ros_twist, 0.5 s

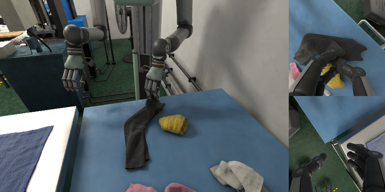R 525 -126 982, 37 6 -93, 92 14 37, 50, tips 0 -35 145, 23 32 146, 0 33 147, -23 33 146. L 401 212 918, 37 -3 -93, -85 39 -35, 0, tips 0 -3 140, 23 8 141, 0 -16 149, -23 11 141. Base. Camera 959 381 1378, -73 -28 -62, -34 94 -2

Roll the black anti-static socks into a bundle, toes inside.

right_twist: {linear: {x: 0.000, y: 0.000, z: 0.000}, angular: {x: 0.00, y: 0.00, z: 0.00}}
right_gripper: {position: 0.050}
right_thumb: {thumb_x: 0.000, thumb_y: 0.000, thumb_z: 0.000}
right_index: {index_x: 0.000, index_y: 0.000, index_z: 0.000}
right_middle: {middle_x: 0.000, middle_y: 0.000, middle_z: 0.000}
right_ring: {ring_x: 0.000, ring_y: 0.000, ring_z: 0.000}
left_twist: {linear: {x: -0.011, y: 0.007, z: -0.020}, angular: {x: 0.02, y: 0.08, z: -0.02}}
left_gripper: {position: 0.001}
left_thumb: {thumb_x: 0.000, thumb_y: 0.000, thumb_z: 0.000}
left_index: {index_x: 0.000, index_y: 0.000, index_z: 0.000}
left_middle: {middle_x: 0.000, middle_y: 0.000, middle_z: 0.000}
left_ring: {ring_x: 0.000, ring_y: 0.000, ring_z: 0.000}
cmd_vel: {linear: {x: 0.000, y: 0.000}, angular: {z: 0.000}}
